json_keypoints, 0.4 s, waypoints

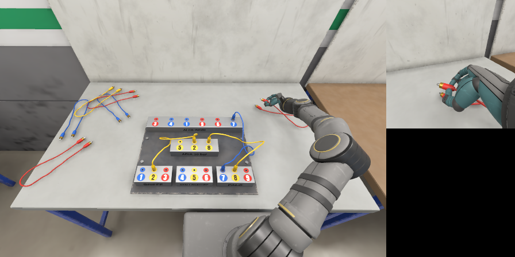R 678 -197 67, 41 62 -67, 83 -56 0, 1, tips 15 31 90, 15 52 91, 6 38 53. Base. Head 0 50. Camera 17 158 651, 64 0 -77, 0 -100 0
{"arm": {"points": [628.5, -271.4, 147.5, 669.2, -191.4, 67.1, 686.9, -203.2, 67.0], "thumb": [14.6, 30.9, 89.6], "index": [15.2, 51.9, 90.9], "middle": [5.7, 37.7, 53.3]}, "base": [0.0, 0.0, 0.000], "head": [0.001, 0.873]}

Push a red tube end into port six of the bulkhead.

{"arm": {"points": [631.3, -173.8, 293.7, 644.4, -131.6, 181.6, 661.3, -142.3, 181.4], "thumb": [16.2, 39.9, 85.0], "index": [16.9, 42.5, 86.0]}}
